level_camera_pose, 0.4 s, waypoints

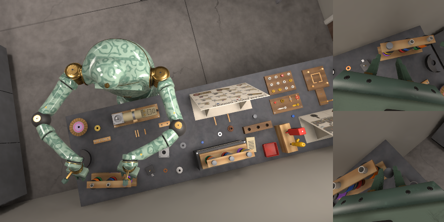R -509 1236 -258, -14 80 -58, -96 2 27, 26. L -217 1167 -231, -21 82 -53, -93 0 37, 43. Base. Camera 1405, 1 99 12, 100 -1 0
R373809186486580442404502527026 L446792192479582447407500537043 B500500500

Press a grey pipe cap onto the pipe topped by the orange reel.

R388801185504576435400501495016 L454781209476576440407500537043
